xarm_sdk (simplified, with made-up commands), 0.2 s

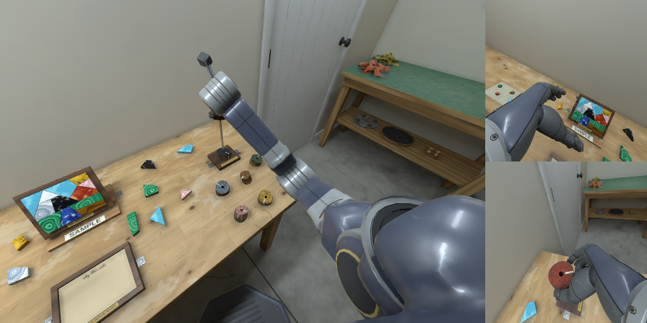R 632 -152 1052, 60 31 -74, 34 -93 -12, 34, tips 15 11 125, 15 76 125, 6 45 63, -10 42 56, -22 42 51. L 361 422 1086, 66 -38 -64, -50 -87 0, 96, tips 15 12 123, 21 -106 124, 4 -106 125, -13 -107 122, -28 -104 102. Base. Head -21 48. Camera 107 -28 1395, 62 -24 -74, -36 -93 0
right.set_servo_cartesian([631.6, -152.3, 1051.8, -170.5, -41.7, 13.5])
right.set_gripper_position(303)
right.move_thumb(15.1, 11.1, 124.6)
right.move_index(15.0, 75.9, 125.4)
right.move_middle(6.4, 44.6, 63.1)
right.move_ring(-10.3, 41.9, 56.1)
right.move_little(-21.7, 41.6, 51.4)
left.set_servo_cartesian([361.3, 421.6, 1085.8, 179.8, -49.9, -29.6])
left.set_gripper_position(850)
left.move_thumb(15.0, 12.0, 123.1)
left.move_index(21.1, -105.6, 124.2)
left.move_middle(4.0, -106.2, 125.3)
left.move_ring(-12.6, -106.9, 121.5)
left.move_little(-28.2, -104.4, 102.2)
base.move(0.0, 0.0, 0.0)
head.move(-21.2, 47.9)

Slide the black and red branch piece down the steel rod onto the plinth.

right.set_servo_cartesian([631.4, -152.1, 1043.2, -170.5, -41.8, 13.5])
right.set_gripper_position(166)
right.move_thumb(15.9, 32.6, 121.7)
right.move_index(17.4, 55.2, 120.6)
right.move_middle(6.4, 44.7, 63.0)
right.move_ring(-10.5, 42.1, 55.7)
right.move_little(-21.2, 41.2, 51.7)
left.set_servo_cartesian([361.4, 421.9, 1085.7, 179.8, -49.9, -29.6])
base.move(-0.1, -0.1, 0.0)
